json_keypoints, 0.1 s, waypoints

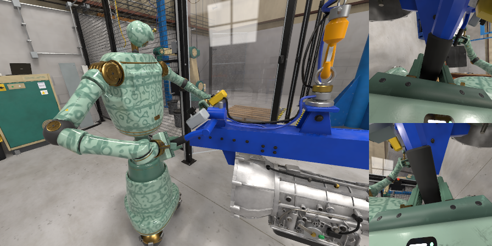R 387 -207 208, 20 94 -27, 47 -33 -82, 33. L 394 211 209, 18 -90 -40, -44 -44 78, 33. Base. Camera 683 -778 538, -38 86 -34, 92 39 -5
{"right": {"points": [362.8, -320.6, 240.1, 374.5, -198.6, 230.1, 399.7, -216.4, 186.4]}, "left": {"points": [372.3, 319.1, 257.0, 382.4, 199.8, 229.4, 405.9, 223.1, 188.0]}, "base": [0.0, 0.0, 0.000]}

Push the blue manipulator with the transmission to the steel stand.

{"right": {"points": [366.8, -319.2, 240.8, 387.8, -203.0, 217.4, 397.3, -209.9, 200.6]}, "left": {"points": [377.0, 320.2, 258.2, 394.1, 208.3, 217.1, 403.0, 217.3, 201.3]}, "base": [1.4, -0.3, 0.000]}
